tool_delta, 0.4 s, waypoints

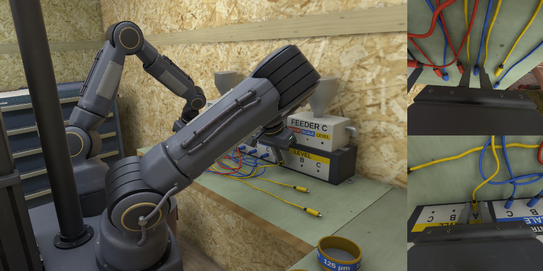R 235 362 868, 34 90 27, -62 0 79, 22. L -101 382 1113, -28 90 32, -75 0 -66, 20. Base. Camera 1180, -1 30 96, 100 5 0

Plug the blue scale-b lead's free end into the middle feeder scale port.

R500500500 L501501503500500500480 B500500500
